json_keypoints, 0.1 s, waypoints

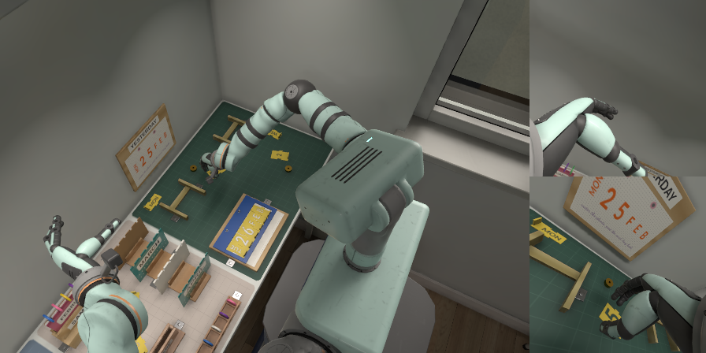R 563 -263 63, 1 0 -100, 93 -36 1, 35, tips 12 15 104, 20 63 106, 5 63 106. L 452 202 587, 44 -85 -28, -89 -45 -1, 81, tips 13 10 103, 18 -89 104, 3 -89 105. Base. Camera 38 335 1196, 26 -49 -83, -88 -47 0
{"right": {"points": [561.2, -263.3, 182.7, 536.7, -253.1, 62.5, 588.3, -272.7, 63.0], "thumb": [12.1, 15.2, 104.4], "index": [20.2, 63.0, 105.6], "middle": [5.4, 62.9, 105.7]}, "left": {"points": [399.7, 304.7, 620.3, 407.5, 179.4, 586.1, 497.1, 225.0, 587.2], "thumb": [12.7, 10.3, 103.3], "index": [17.8, -89.0, 104.3], "middle": [3.4, -89.5, 105.3]}, "base": [0.0, 0.0, 0.000]}

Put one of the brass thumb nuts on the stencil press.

{"right": {"points": [607.7, -269.7, 180.1, 583.8, -260.0, 59.7, 635.3, -280.1, 60.5], "thumb": [12.2, 15.0, 104.4], "index": [20.1, 63.1, 105.6], "middle": [5.4, 63.0, 105.7]}, "left": {"points": [399.7, 304.5, 620.8, 407.4, 179.3, 585.9, 497.0, 225.0, 587.0]}}
